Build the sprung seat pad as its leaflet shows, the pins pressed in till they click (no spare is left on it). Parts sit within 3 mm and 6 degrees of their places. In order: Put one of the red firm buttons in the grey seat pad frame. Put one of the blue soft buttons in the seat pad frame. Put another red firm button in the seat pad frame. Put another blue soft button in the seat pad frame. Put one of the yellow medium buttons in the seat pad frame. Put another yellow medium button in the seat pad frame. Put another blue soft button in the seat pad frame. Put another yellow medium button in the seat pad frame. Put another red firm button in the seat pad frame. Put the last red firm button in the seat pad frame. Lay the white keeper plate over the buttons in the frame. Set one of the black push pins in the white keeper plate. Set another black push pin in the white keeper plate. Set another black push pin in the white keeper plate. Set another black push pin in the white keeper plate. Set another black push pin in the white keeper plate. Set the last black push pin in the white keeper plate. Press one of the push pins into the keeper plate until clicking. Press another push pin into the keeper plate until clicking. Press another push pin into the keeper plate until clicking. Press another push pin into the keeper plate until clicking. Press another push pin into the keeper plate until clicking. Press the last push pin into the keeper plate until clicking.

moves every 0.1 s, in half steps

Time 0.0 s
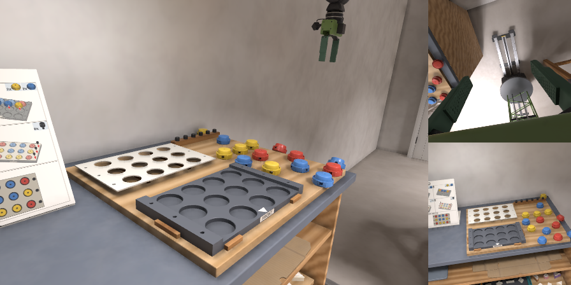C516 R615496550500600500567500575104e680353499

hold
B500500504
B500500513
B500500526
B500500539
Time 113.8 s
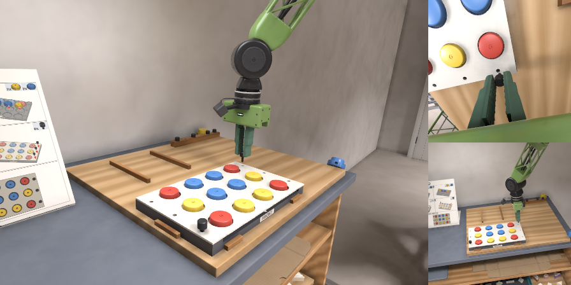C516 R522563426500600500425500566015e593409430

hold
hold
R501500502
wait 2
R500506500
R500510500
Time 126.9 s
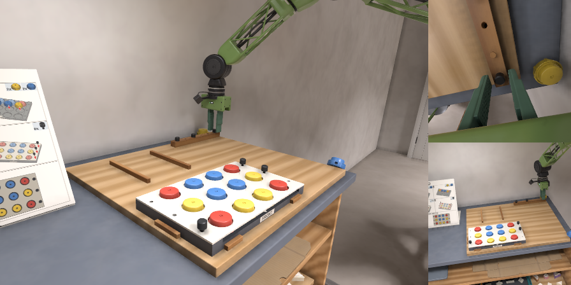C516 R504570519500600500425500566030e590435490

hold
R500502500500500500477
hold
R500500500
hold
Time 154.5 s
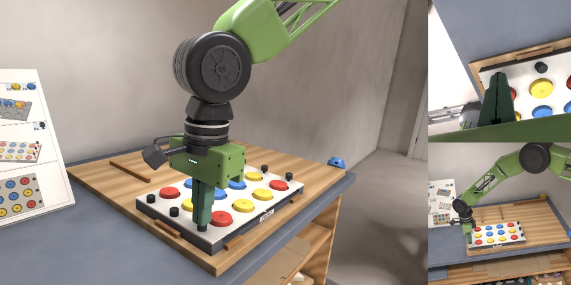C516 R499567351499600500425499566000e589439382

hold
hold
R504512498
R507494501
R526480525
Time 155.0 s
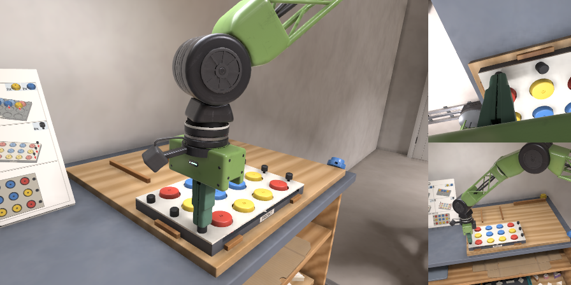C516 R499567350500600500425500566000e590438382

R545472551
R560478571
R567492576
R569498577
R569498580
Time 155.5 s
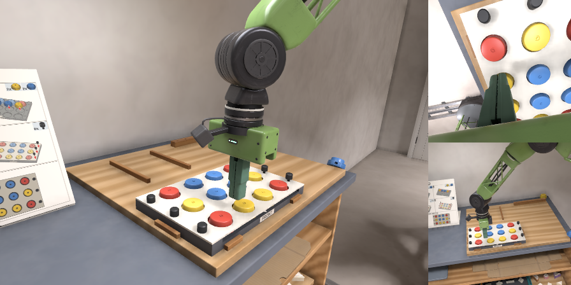C516 R515563368499600500425500566000e594418392

R570500579
R570500579
R569500580
R568502578
R569500577
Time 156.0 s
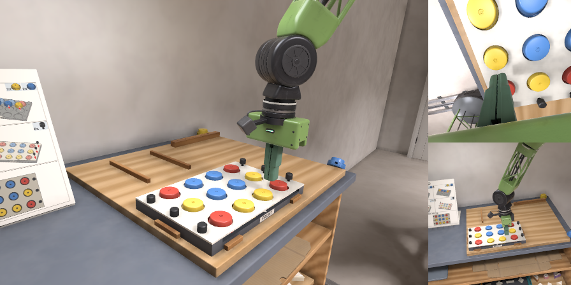C516 R535563390499600500425500566000e599404404

R569502575
R553512561
R535524539
R516528519
R505526506
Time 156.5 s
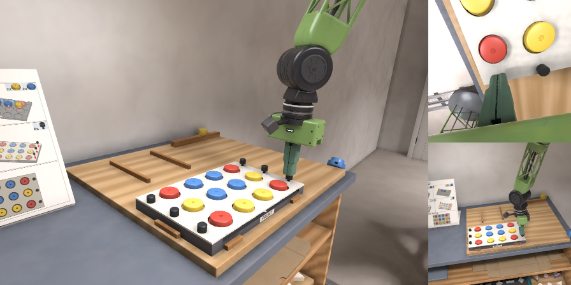C516 R547566404499600499425500566000e600400413

R503528501
R503530501
R504530503
R504528503
hold
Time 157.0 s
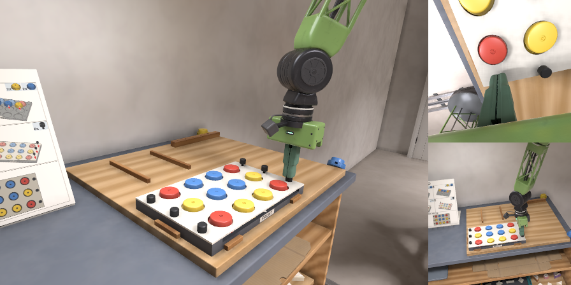C516 R547567403499600499425500566000e599401413

hold
R504506503
R499490507
R471478528
R445474547
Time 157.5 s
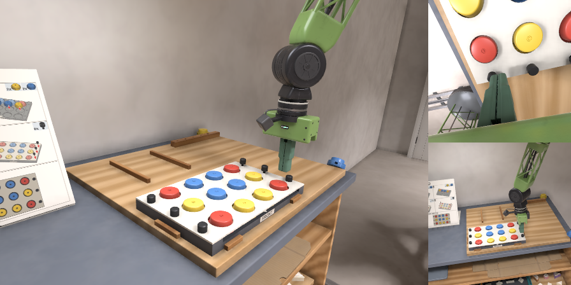C516 R543564408500600500425500566000e599400415

R443496551
R454518538
R474526520
R490524507
R499526503
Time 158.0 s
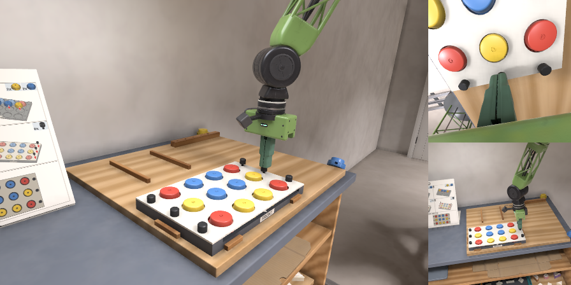C516 R535566415500600500425500566000e595405421

R498530501
R498530501
R498532501
hold
hold
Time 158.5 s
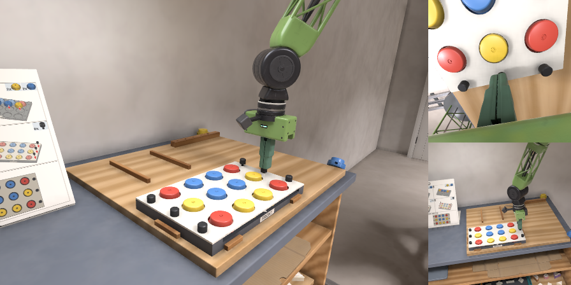C516 R535567415500600500425500566000e595406421

R499530503
hold
R499522503
R499506503
R494490505
R469478529
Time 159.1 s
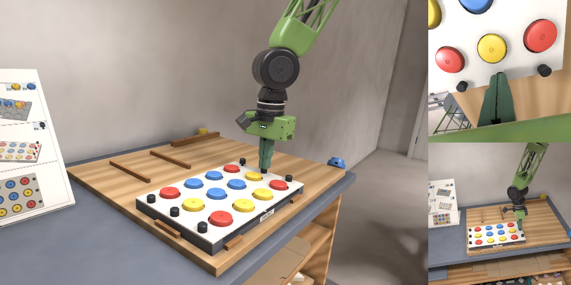C516 R534566415500600500425500566000e595405422

R448476548
R443498551
R455518540
R475526521
R491524509
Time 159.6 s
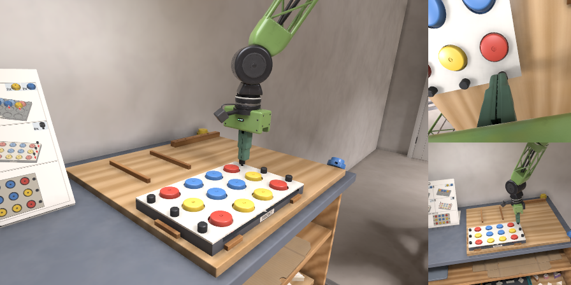C516 R522566426500600500425500566000e592410429

R498528501
R498530501
R500532500
R499534503
R499532503
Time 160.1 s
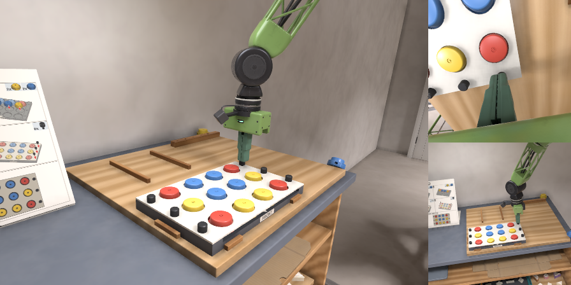C516 R522567426500600500425500566000e591412429

hold
hold
R499512503
R499492503500500500540
R503458501500500500540
R512426501500500500540
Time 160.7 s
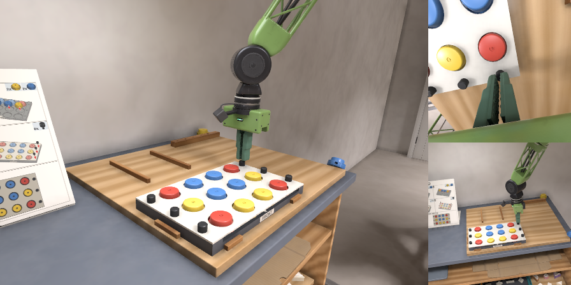C516 R522564426500600500425500566012e593409430

R536420500500500500540
R559432502500500500540
R575444503500500500540
R582450504502500499540
R582458504502500499535
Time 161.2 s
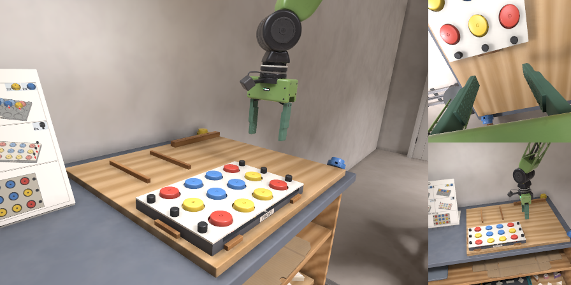C516 R539546427500600500425500566083e606388430

R578462504
R560470504
R537482502499500498500
R518494500
hold
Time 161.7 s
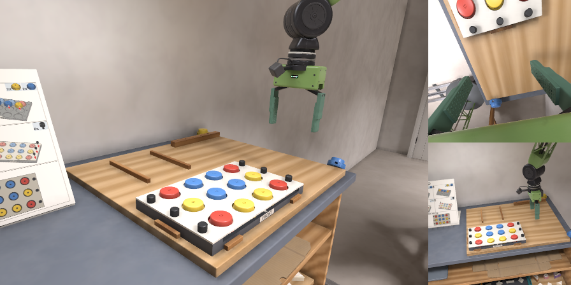C516 R552539427500600500425500566104e614378430

R500500500
hold
hold
hold
hold
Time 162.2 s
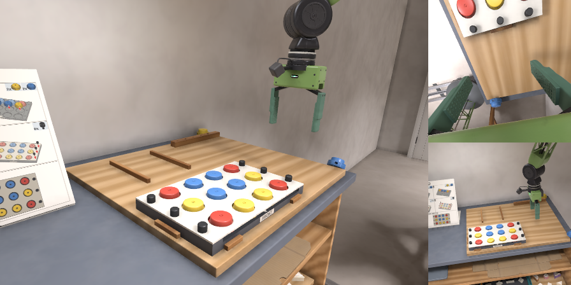C516 R552539427500600500425500566104e614378430

hold
hold
hold
hold
hold
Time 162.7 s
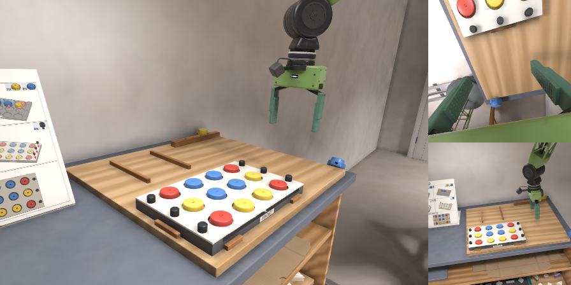C516 R552539427500600500425500566104e614378430

done
